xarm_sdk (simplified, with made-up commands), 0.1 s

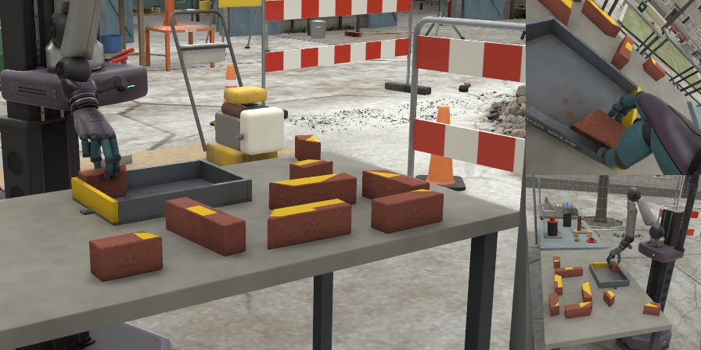R 326 -160 867, 0 0 -100, 94 -33 1, 54, tips 15 12 124, 24 81 126, 6 81 126, -10 41 61, -22 40 55. Base. Camera 1745 -1405 1340, -60 76 -25, 79 62 0
arm.set_servo_cartesian([326.3, -159.6, 867.3, 179.7, 0.1, 70.7])
arm.set_gripper_position(482)
arm.move_thumb(15.2, 11.7, 124.5)
arm.move_index(23.8, 81.1, 125.6)
arm.move_middle(6.5, 81.1, 125.7)
arm.move_ring(-10.2, 40.7, 61.5)
arm.move_little(-21.7, 39.9, 55.4)
base.move(0.0, 0.0, 0.0)

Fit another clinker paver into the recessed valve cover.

arm.set_servo_cartesian([326.2, -159.7, 867.4, 179.7, 0.1, 70.7])
arm.set_gripper_position(461)
arm.move_thumb(15.5, 13.5, 124.5)
arm.move_index(23.8, 80.8, 125.6)
arm.move_middle(6.5, 80.0, 125.7)
arm.move_ring(-10.2, 40.7, 64.2)
arm.move_little(-21.7, 39.7, 58.0)
